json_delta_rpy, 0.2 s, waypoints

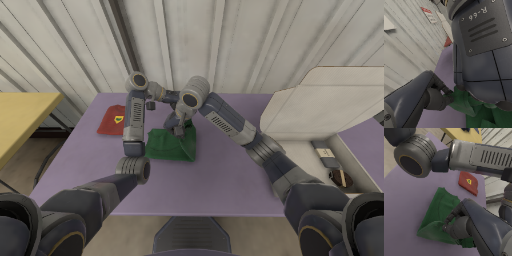R 424 46 179, 0 -27 -96, 27 93 -25, 0, tips 14 40 125, 16 55 126, 7 45 63, -11 43 56, -22 42 51. L 547 33 180, 0 -26 -96, -26 93 -25, 0, tips 15 -40 125, 16 -55 126, 6 -45 63, -10 -43 56, -22 -42 51. Base. Camera 109 0 641, 61 0 -79, 0 -100 0

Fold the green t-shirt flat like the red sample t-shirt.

{"right": {"position": {"x": 3.0, "y": 28.9, "z": -6.5}, "rotation": {"roll": -1.5, "pitch": 0.6, "yaw": 1.0}, "thumb": {"thumb_x": 6.5, "thumb_y": 41.6, "thumb_z": -25.2}, "index": {"index_x": 8.8, "index_y": -39.9, "index_z": -25.8}, "middle": {"middle_x": 0.0, "middle_y": -0.1, "middle_z": 0.7}, "ring": {"ring_x": -0.2, "ring_y": 0.4, "ring_z": -0.3}, "little": {"little_x": 0.6, "little_y": -0.6, "little_z": 0.6}}, "left": {"position": {"x": 3.0, "y": 28.9, "z": -6.6}, "rotation": {"roll": -1.5, "pitch": 0.0, "yaw": -1.0}, "thumb": {"thumb_x": 6.1, "thumb_y": -41.8, "thumb_z": -24.6}, "index": {"index_x": 9.4, "index_y": 44.1, "index_z": -28.0}, "middle": {"middle_x": 0.0, "middle_y": -0.1, "middle_z": 0.0}, "ring": {"ring_x": -0.1, "ring_y": 0.1, "ring_z": 0.1}, "little": {"little_x": 0.5, "little_y": 0.2, "little_z": 0.4}}}
